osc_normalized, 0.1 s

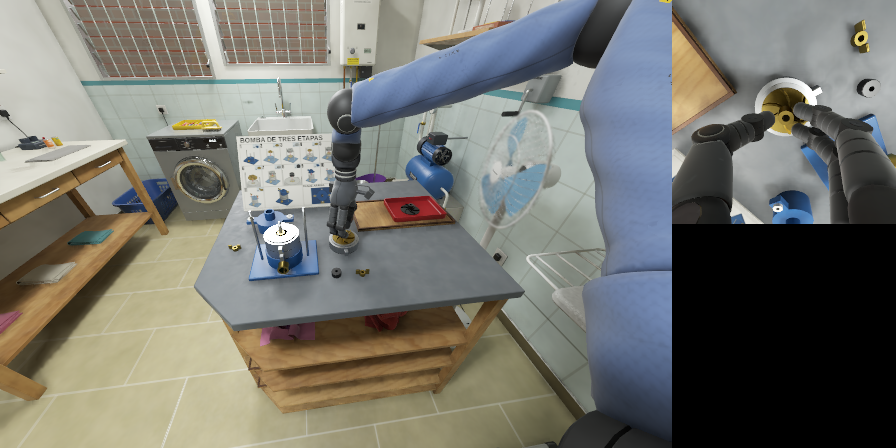R 712 -164 68, 1 0 -100, -78 63 0, 22, tips 0 -23 175, 15 22 177, -15 21 177. Base. Head -12 36. Camera 142 -22 507, 79 -16 -59, -20 -98 0

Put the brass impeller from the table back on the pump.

[-0.002, 0.000, -0.011, 0.000, 0.000, 0.000, 0.60, 0.000, 0.000, 0.000, 0.000, 0.000, 0.000, 0.000, 0.007, 0.001, 0.000, 0.000, 0.000, 0.000, 0.000]
